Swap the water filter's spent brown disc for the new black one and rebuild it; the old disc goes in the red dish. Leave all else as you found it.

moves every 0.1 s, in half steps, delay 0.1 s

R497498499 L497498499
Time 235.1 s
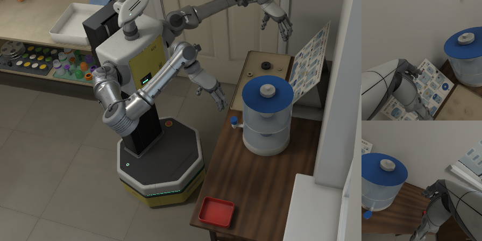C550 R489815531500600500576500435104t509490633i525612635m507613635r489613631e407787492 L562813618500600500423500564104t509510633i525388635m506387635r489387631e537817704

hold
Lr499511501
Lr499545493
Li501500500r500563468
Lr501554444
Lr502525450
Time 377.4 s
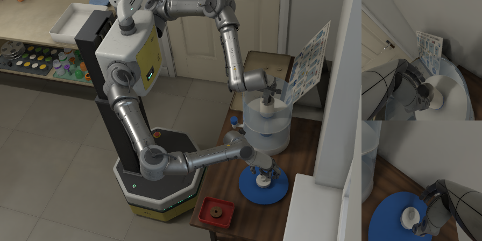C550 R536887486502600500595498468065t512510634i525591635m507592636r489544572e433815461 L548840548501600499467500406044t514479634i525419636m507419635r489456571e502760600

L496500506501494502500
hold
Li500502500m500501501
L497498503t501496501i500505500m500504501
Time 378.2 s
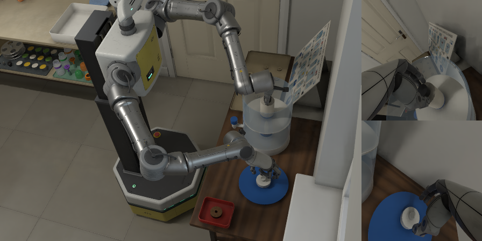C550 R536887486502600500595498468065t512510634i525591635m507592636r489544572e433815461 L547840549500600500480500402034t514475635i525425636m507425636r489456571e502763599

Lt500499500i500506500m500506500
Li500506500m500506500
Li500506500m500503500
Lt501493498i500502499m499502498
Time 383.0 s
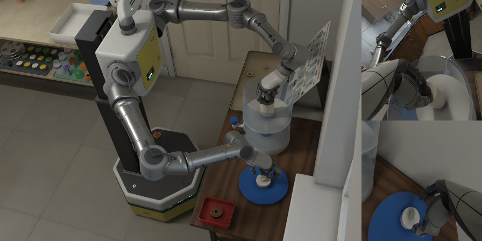C550 R536887486502600500595498468065t512510634i525591635m507592636r489544572e432814461 L547840548500600501591500542032t514475634i526427635m507427636r489454560e526787629

L498494507497384499500t500502500r500501506e511440614
L497496503496390499500i500499500r500501505
L496496501496398499500t500499500r500501504e481402551
L496498499496410499500r500501503
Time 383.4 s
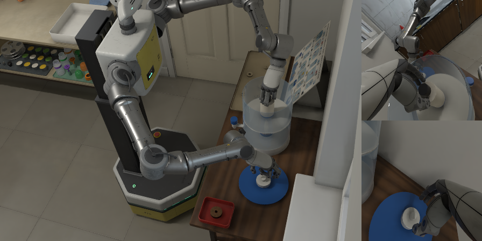C550 R536887486502600500595498468065t512510634i525591635m507592636r489544572e432814461 L547840548500600502535498594044t514480634i526420635m507419636r489456568e528775651

L496498501496426499500
L497498503497436499500e451396460
L497498505499442498500e454416456
L496498506499440498500
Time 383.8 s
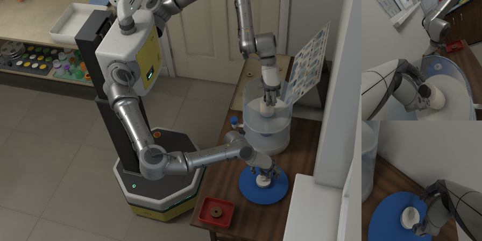C550 R536887486502600500595498468065t512510634i525591635m507592636r489544572e432814461 L547840548499600501480499598044t514479634i526419635m507419636r489457571e520752650

L496500506500428500500
L501498504497416499500
L501498502497404499500e497508459
L497498499497392499500
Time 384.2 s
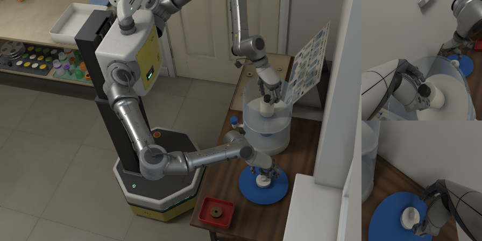C550 R536887486502600500595498468065t512510634i525591635m507592636r489544572e433814461 L547840548499600501435499576044t514479634i526419635m507419636r489457571e518748647

L497498499499386498500e468488399
L498496501502382499500
L499498503504382499500e458506379
L497500505504382499500
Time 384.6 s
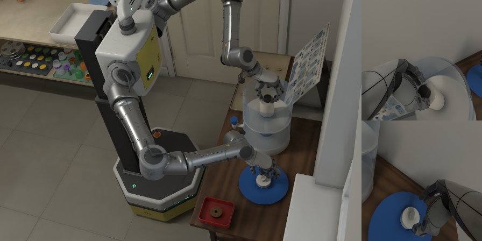C550 R536887486502600500595498468065t512510634i525591635m507592636r489544572e432814461 L547840548500600498400500507044t514479634i526419635m507419636r489457571e512746630

L495498504504382499500e463538388
L495498504503382501500
L494500502503382501500
L492500503503384501500e476586409
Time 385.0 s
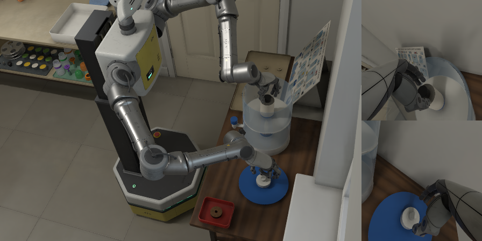C550 R536887486502600500595498468065t512510634i525591635m507592636r489544572e433814461 L548839548501600499428500431044t514479634i526419635m507419636r489457571e505752610

L492500503503412503500e478574434
L492500503501456504500
hold
L496498506500500500500
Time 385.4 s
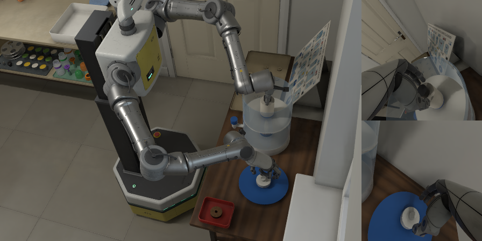C550 R536887486502600500595498468065t512510634i525591635m507592636r489544572e433814461 L548840548500600500480500402044t514479634i526419635m507419636r489457571e502763598

hold
L497500503t500499500m500501500
Lt501496500i500504500m500505500
L497502505t501495500i500505500m500506500
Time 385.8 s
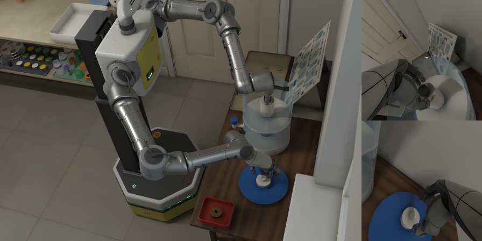C550 R536887486502600500595498468065t512510634i525591635m507592636r489544572e433814461 L547840548500600500480500402044t514479634i526419635m507419636r489457571e502763598

Lt501495500i500505500m500506500
L498500507t501495500i500505500m500506500
Lt501496500i500505500m500506500
Lt500501500i500505500m500506500
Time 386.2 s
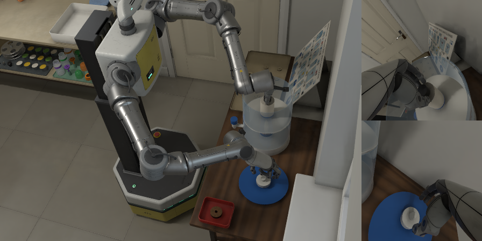C550 R536887486502600500595498468065t512510634i525591635m507592636r489544572e433814461 L547840549500600500480500402032t515474634i526425635m507426636r489457571e502763598

L497498503t500501500i500505500m500506500
Li500505500m500501499
Li500505500
Li500506500
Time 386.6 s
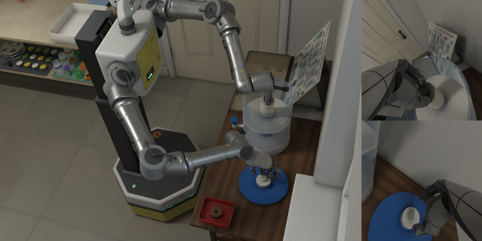C550 R536887486502600500595498468065t512510634i525591635m507592636r489544572e433814461 L547840549500600500480500402028t514475635i526431636m507431636r489457571e502763598

Lt501492499i499503499m500505499
L497498503500502500500t501484496i498506497m500509497r500499497
L497498503500504500500t502477494i498510496m500512496r500500497
L499498503500504500500t501481495i498509497m500510496r500500497
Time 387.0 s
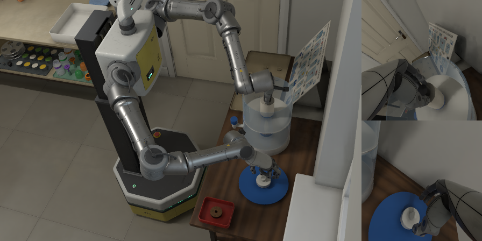C550 R536887486502600500595498468065t512510634i525591635m507592636r489544572e433814461 L547840549500600500480500402025t515473634i526433636m507431636r489456570e502763599

L499498503500532500500t501486497i499508498m499509497r500500497
L499498503500576500500t501486497r500500497
L499498504498606501500t501485497r500500497e515434563
L499498504498616501500t501483495m500509496r500499497
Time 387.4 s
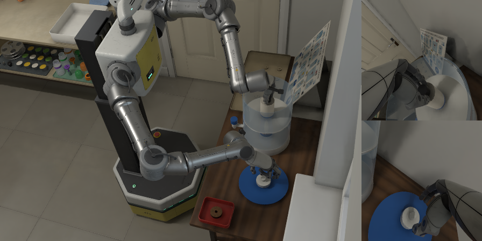C550 R536887486502600500595498468065t512510634i525591635m507592636r489544572e433814461 L547840549500600501456501410024t515472634i526433635m506432635r489456566e503758603

L497498503498618501500t501480494i498509497m500510496r500499497
L497498503498618501500t501478494i498510497m500511496r500499497
L497498505498616501500t501479494e539480603
L497498505498616501500t501479494r500499498
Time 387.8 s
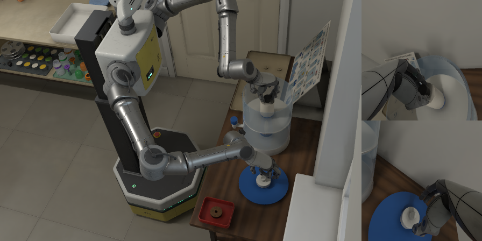C550 R536887486502600500595498468065t512510634i525591635m507592636r489544572e433814461 L547840548500600501404500473023t515472634i526433635m506432635r489455562e508747620

L497498505498618501500t501479494e542510608
L497498505496618501500t501479494m500511495r500498499
L497498505497614503500t501479494e528520583
L498500507499608503500t501479494
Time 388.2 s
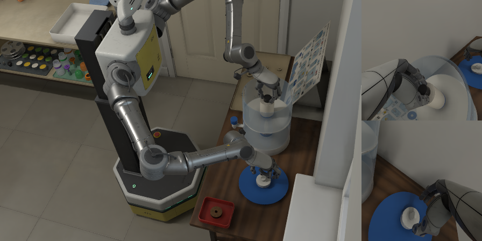C550 R536887486502600500595498468065t512510634i525591635m507592636r489544572e433814461 L547840548501600501415500553023t515472634i526433636m507432636r489454560e516747641

L498498507499596503500t500479494e482472496
L502496506498574501500t500480494i498511496m499512495e489482485
L503498503496554499500t500481494m499513495e523536513
L501498504498548501500t500480494e554592547
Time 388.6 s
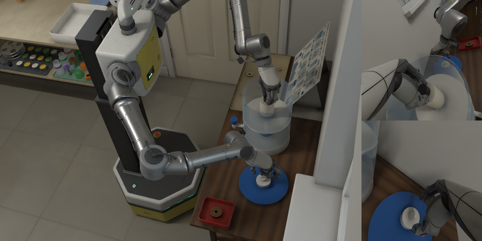C550 R536887485502600500595498468065t512510634i525591635m507592636r489544572e432814461 L547840548500600501471500596023t515472634i526433635m506432635r489453560e517747647

L500498506501548502500t500479494i498510497
L500498506501558502500t500481495i499508497m500510496
L500498506502576499500t500479494i498510497m500511495
L500496506500594500500t500479494
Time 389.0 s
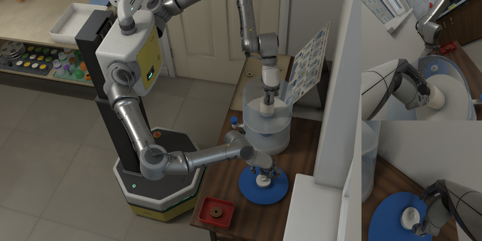C550 R536887486502600500595498468065t512510634i525591635m507592636r489544572e432815461 L546841548500600500510500600023t515471634i526433635m506432635r489453560e527769654

L501498504501606502500t500480494m500512495e518606427
L501498504501614504500t499480494
L499498504503618501500t499481494i498512496e479552355
L497498505503608501500t499481494
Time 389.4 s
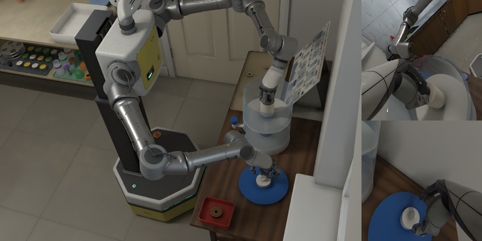C550 R536887486502600500595498468065t512510634i525591635m507592636r489544572e432814461 L547840548501600500568500573023t515471634i526432636m506431635r489453560e529783643

L497496505503568501500t499481494
Lt499481494
Lt499480495i498510497
Lt498483495i499509497m500511495
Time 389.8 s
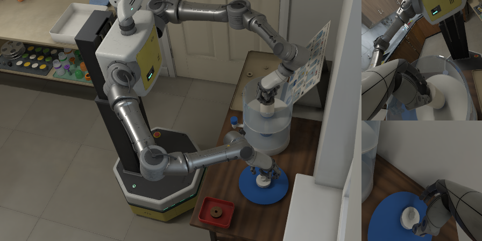C550 R536887486502600500595498468065t512510634i525591635m507592636r489544572e433814461 L547841549499600499595501530023t515471634i526433635m507431635r489453560e524787625

Lt499481495i498510497m500512495
Lt499486497i499507498m500509497
Lt500496499i499502499m500503499
Lt500501500i500499500m499500500
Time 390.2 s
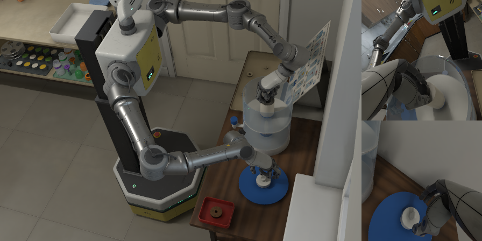C550 R536887486502600500595498468065t512510634i525591635m507592636r489544572e432814461 L546841548499600500595501530024t515472634i526432635m507431636r489453560e524787625

Lm500499500
L499498504500498500500t500501500i500499500
L499498504500496500500m500499500
L497498505500484500500t500503500i499497500m500497500
L497498503499446498500t499506500i499491500m500492499r500502503e521488563
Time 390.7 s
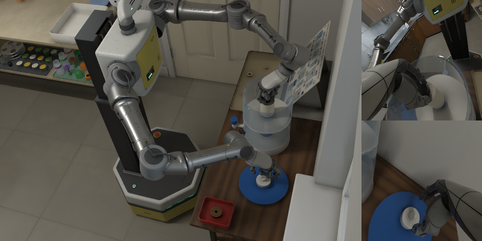C550 R536887486502600500595498468065t512510634i525591635m507592636r489544572e432814461 L547840549499600500595501533028t515473634i526430636m507428636r489453560e524787625

L499498504499408498500t499507500i499487499m500490499r500501505
L500496506498386501500i500492499m500493499r500501506
L497496505498384501500t500501500i500497500r500501506e506444608
L496496501497392499500i500501500r500501505e489414575
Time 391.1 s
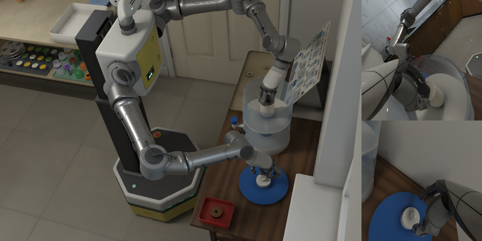C550 R536887486502600500595498468065t512510634i525591635m507592636r489544572e432814461 L547841549500600502556499583045t514480634i525418635m507419635r489454566e529782644

L496496499497400499500r500502504
L496496499496414499500i500501500m500501500e464388506
L496496501496428499500
L497498503497438497500r500500501
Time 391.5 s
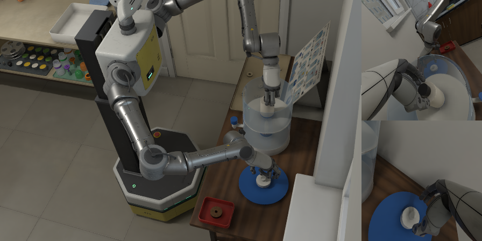C550 R536887486502600500595498468065t512510634i525591635m507592636r489544572e432814461 L547840548499600501487499599044t514479634i525419635m507419635r489457571e522756652

L496498506497442499500e463434466
L496498506500436500500
L497500505500422500500
L499500503497410499500
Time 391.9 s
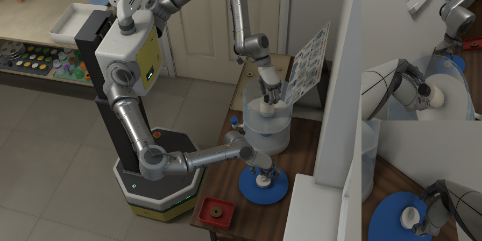C550 R536887486502600500595498468065t512510634i525591635m507592636r489544572e432814461 L547840549499600501449498586043t514479634i525420635m507420635r489456571e517747648

L500498500497398497500e494504449
L498498501499390498500
L496496499502386499500e466488391
L496498501502382499500
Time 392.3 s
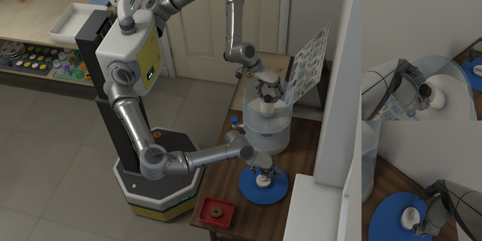C550 R536887486502600500595498468065t512510634i525591635m507592636r489544572e432814461 L547840549499600499402499520043t514479634i525420635m507420635r489456571e514747635

L499498503504382499500e458510379
L497500505504382499500
L497498505504382501500
L495498504503382501500e470558398
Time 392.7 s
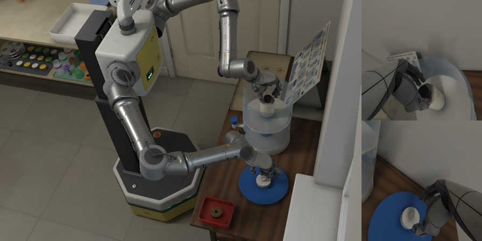C550 R536887486502600500595498468065t512510634i525591635m507592636r489544572e433815461 L548840549500600499414500449043t514479634i525420635m507420635r489456571e508749618

L494500502503382501500
L492500503503390501500
L492500503503430501500
L493500504
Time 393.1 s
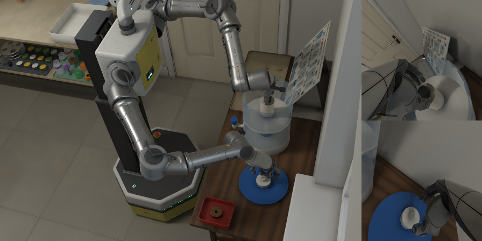C550 R536887486502600500595498468065t512510634i525591635m507592636r489544572e433814461 L548840549501600499476500403043t514479634i525420635m507420635r489456571e504760602

L494500506501496502500
L495498504
hold
hold
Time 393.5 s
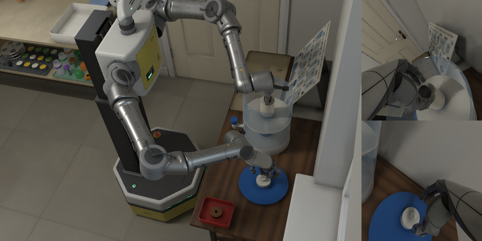C550 R536887486502600500595498468065t512510634i525591635m507592636r489544572e433814461 L547840549500600500480500402043t514479634i525420635m507420635r489456571e503763600

hold
hold
Lt501497500i500503500m500503500
L499500503t501495500i500505500m500504500
Lm500504500
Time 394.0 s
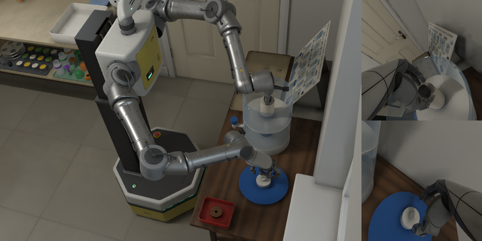C550 R536887486502600500595498468065t512510634i525591635m507592636r489544572e433814461 L547840549500600500480500402040t514478634i525421635m507421635r489456571e503763599

Lt501496500i500504500m500504500
Lt501496500i500504500m500504500
Li500504500m500504500
Lt500501500i500504500m500504500
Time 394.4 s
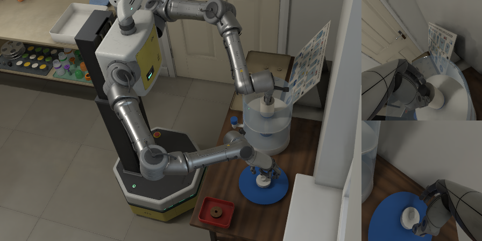C550 R536887486502600500595498468065t512510634i525591635m507592636r489544572e433814461 L547840549500600500480500402031t515474634i525427635m507426635r489456571e503764599

Li500504500m500504500
Li500504500m500504500
L499498503i500505500m500504500
Li500505500m500499500
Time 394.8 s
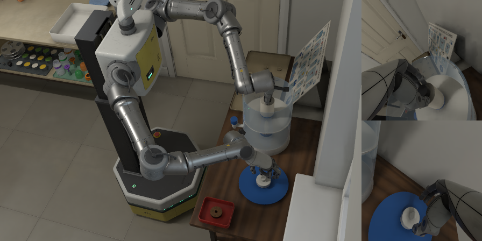C550 R536887486502600500595498468065t512510634i525591635m507592636r489544572e433814461 L547840549500600500480500402028t514475634i526431635m507430635r489456571e503764599

L496498501500502500500t500498500i500501500m500501500
L497498503500504500500t501490498i499503498m500504498r500500499
L499498503500512500500t501483496i499506497m500508497r500500497
L499498503499548498500t501486497i499506498m500507498e503470520
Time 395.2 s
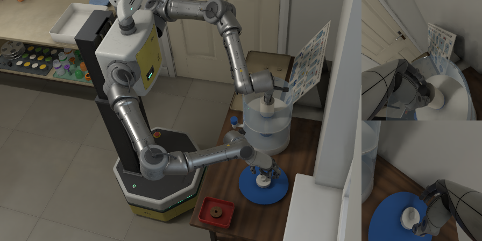C550 R536887486502600500595498468065t512510634i525591635m507592636r489544572e433814461 L547840549500600500478500402025t515473634i526432635m507431635r489456571e503764599

L499498503499590498500t501486496i499507498m500507497r500500497
L499496504500612500500t501485496i499508498m500508497r500500497
L499496504498618501500t501483496m500509497r500500497e525446580
L499496504498618501500t501481495i498509497r500500497
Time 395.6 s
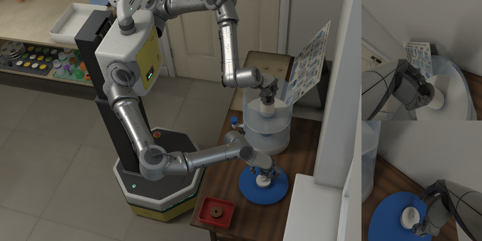C550 R536887486502600500595498468065t512510634i525591635m507592636r489544572e433814461 L547841548500600501425501434024t515472634i526433635m507431635r489456567e505754608

L497496505498618501500t501479494m500509496r500499497e535470598
L497496505498616501500t501479494r500499497
L497496505498618501500t501479494r500499497e543504610
L499496504498618501500t501480494
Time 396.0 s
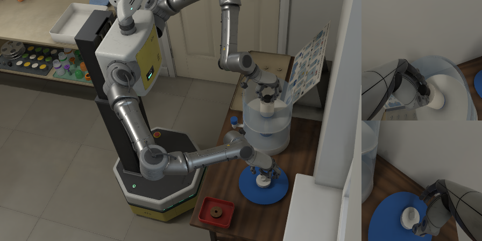C550 R536887486502600500595498468065t512510634i525591635m507592636r489544572e433814461 L547841548500600501402500522024t515472634i525433635m507432635r489455563e513746633

L499496504499616503500t501480494r500499498e536524595
L500496506497610503500t501480494m499510496e522514571
L500498506497602503500t501480495r500498499e499488528
L502498506496586501500t501481495i499510497e485476492
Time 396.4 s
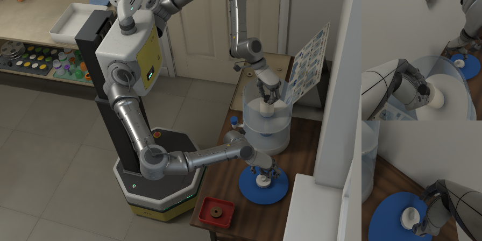C550 R536887486502600500595498468065t512510634i525591635m507592636r489544572e432814461 L547841548500600501440499580023t515471633i526432635m507431635r489454561e518748646

L503496503497566499500t501481495e504506499
L503496503497554499500t501481495e537564530
L502498506499552503500t501480494e559608550
L502496506501556502500t501480494e559634546
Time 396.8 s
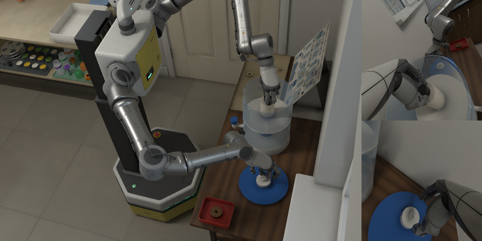C550 R536887486502600500595498468065t512510634i525591635m507592636r489544572e432814461 L547841548501600500483500599023t515472634i526433635m506432635r489453560e519750649

L502496506501574502500t501480494e554658522
L502496506501592502500t501480494
L502496506501606502500t501480494
L501498504501612502500t500481495
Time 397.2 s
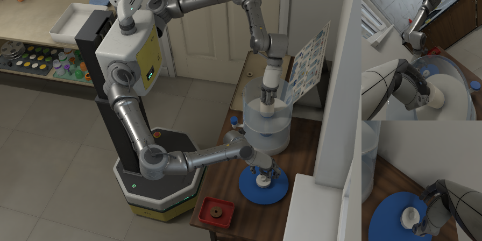C550 R536887486502600500595498468065t512510634i525591635m507592636r489544572e432815461 L547841548501600500538499592023t515471634i527433635m506431635r489453560e529777654

L501498504501616504500t500481495
L501498504501616504500t500481495e459524341
L497498505501582502500t500482495
L497498505503536501500t500482495i497512497
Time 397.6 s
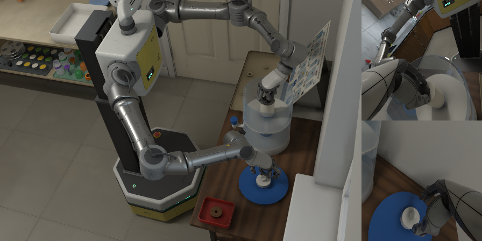C550 R536887486502600500595498468065t512510634i525591635m507592636r489544572e432815461 L547841548500600499593501537023t515471634i527432635m506430635r489453560e527789631

Lt500482495
L500496506t500482495
Lt500485496i498510497m500510497
Lt500493499i499504499m500504499
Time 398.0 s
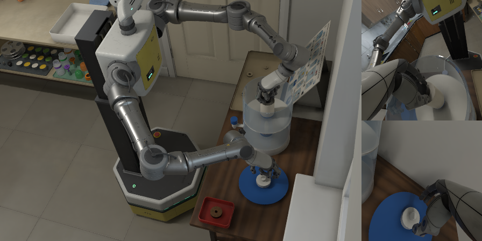C550 R536887486502600500595498468065t512510634i525591635m507592636r489544572e433815461 L547841549499600500595501530023t515471634i526432636m506430635r489453560e524789624

Lt500501500i501500500m500500499
L499498504500498500500i500499500m500499500
L499498504
L499498504500496500500t500501500i499500500m500500499
L499498503500492500500t500502499i500499499m500499499
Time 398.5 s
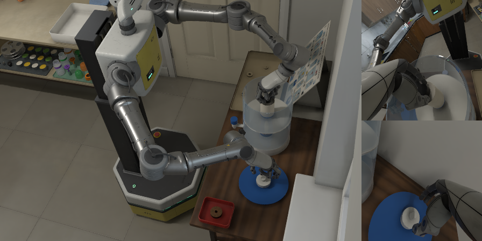C550 R536887486502600500595498468065t512510634i525591635m507592636r489544572e432815461 L547841548500600500595500531027t515472634i527430636m507428636r489453560e524788624

L499498503500462500500t499505500i499494499m500495499r500501502e512494542
L499498503500422500500t499508500i499488499m500490500r500503506
L498496507500396500500t499506500i499487499m500492500r500503507e527472620
L498496507497390499500t500502500i500495500m500496500r500502507
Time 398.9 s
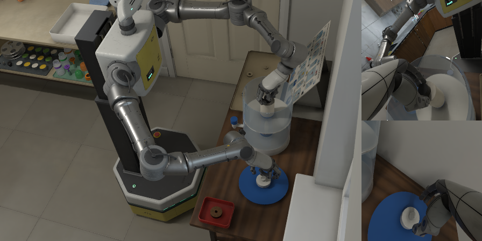C550 R536887486502600500595498468065t512510634i525591635m507592636r489544572e432814461 L547841548500600501578499563041t514478634i526421635m507421635r489455564e529785641

L497496503496392499500r500501505e501436592
L496498501496396499500i500503500
L496496501496408499500i500502500r500500502e476400529
L496496501496424499500
